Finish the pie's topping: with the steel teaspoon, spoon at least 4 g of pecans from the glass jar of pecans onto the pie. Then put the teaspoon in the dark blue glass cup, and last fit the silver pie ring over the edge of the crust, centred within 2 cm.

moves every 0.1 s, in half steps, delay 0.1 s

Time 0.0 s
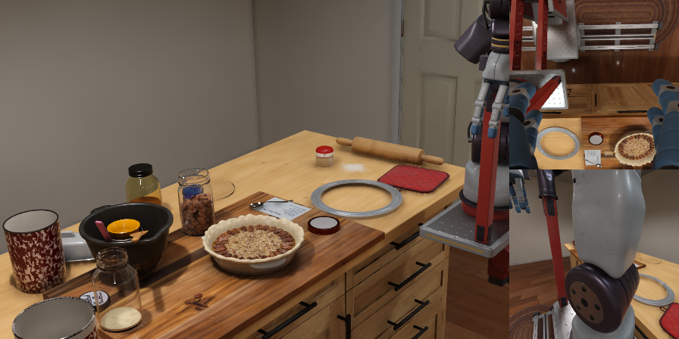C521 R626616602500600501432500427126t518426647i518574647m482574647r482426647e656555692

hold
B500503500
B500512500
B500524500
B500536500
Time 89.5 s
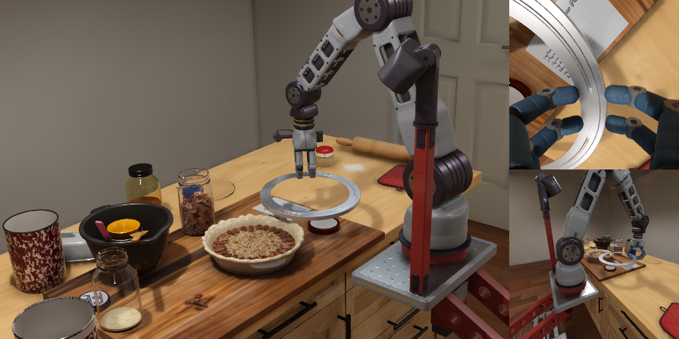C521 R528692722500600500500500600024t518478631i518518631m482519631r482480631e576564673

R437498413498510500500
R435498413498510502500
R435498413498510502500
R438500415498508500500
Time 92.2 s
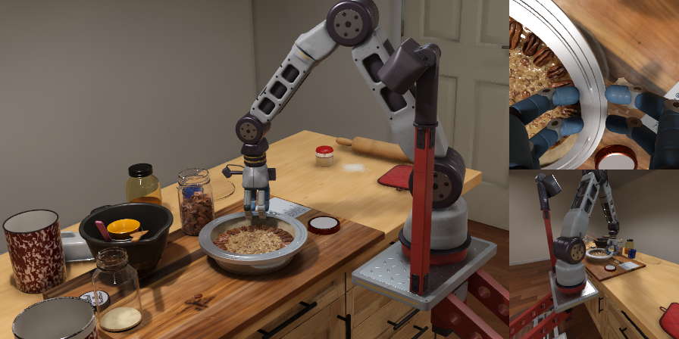C521 R495701679500600500513500599024t518479630i518519631m482520631r482480631e556568658

hold
Rt500498500i500502500m500502500r500499500
Ri500502500m500502500r500498500
Rt500496500i500504500m500504500r500496500
Rt500494500i500508500m500507500r500492500
Rt500493500i500509500m500508500r500491500
Ri500507499m500506499r500494500
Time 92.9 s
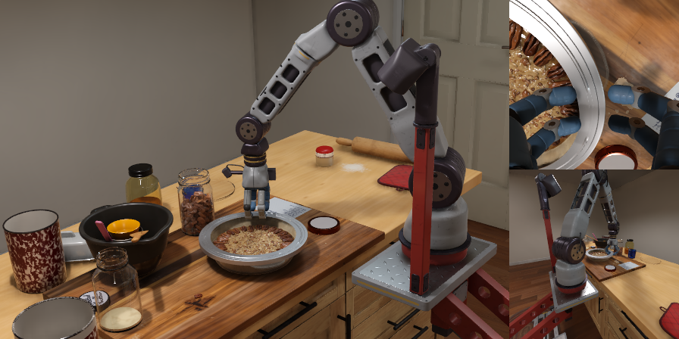C521 R495700679500600500513500599033t518474631i518523631m482524631r482476631e556568658

Rt500498500
hold
hold
hold
R500482500
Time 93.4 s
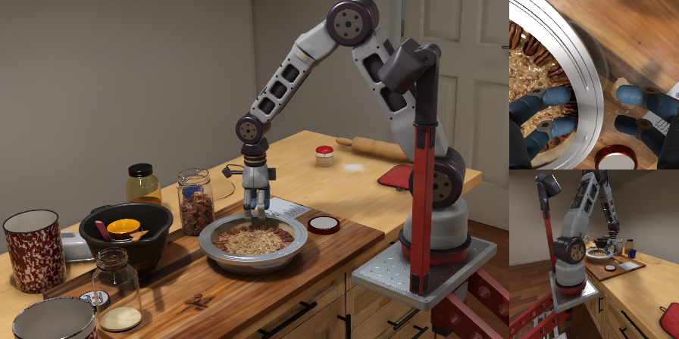C521 R495700679500600500513500599044t518470631i518530630m482530631r482470631e556568658

R502462502
R510442511
R515432518
R522418525
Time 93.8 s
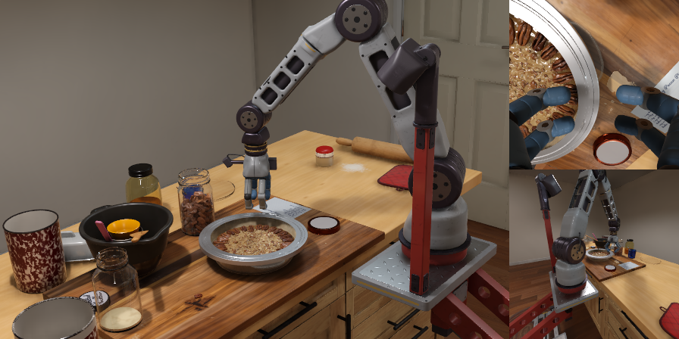C521 R496691681500600500513500599044t518470631i518530630m482530631r482470631e561566656

R525412530
R529410532
R527416530
R517446519
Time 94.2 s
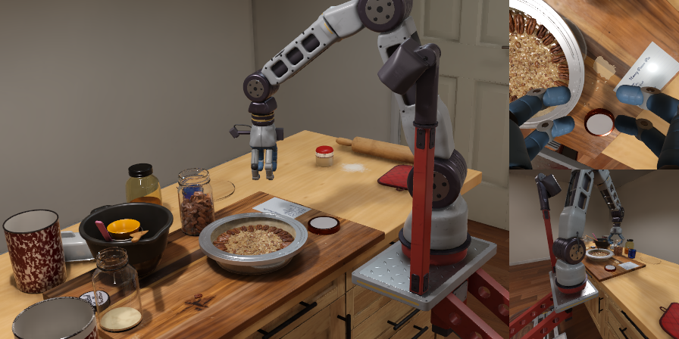C521 R502673687500600500513500599044t518470631i518530630m482530631r482470631e574561654

R506480509
hold
hold
R500502498
hold
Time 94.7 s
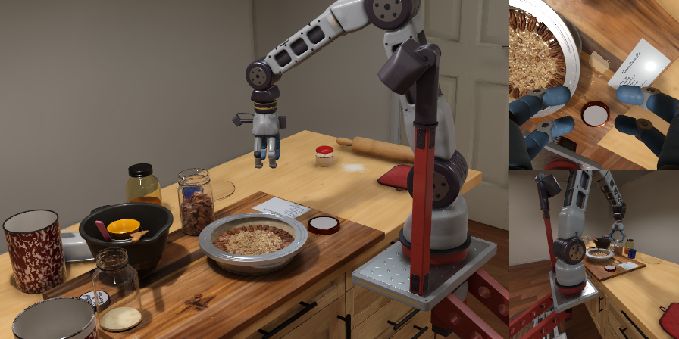C521 R503668689500600500513500599044t518470631i518530630m482530631r482470631e578559653

hold
hold
hold
hold
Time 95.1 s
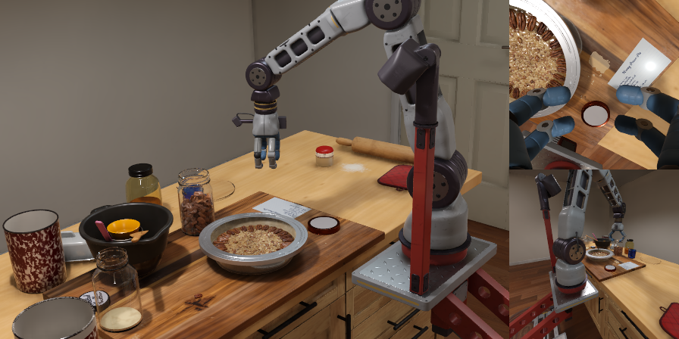C521 R503668688500600500513500599044t518470631i518530630m482530631r482470631e578559653

hold
hold
hold
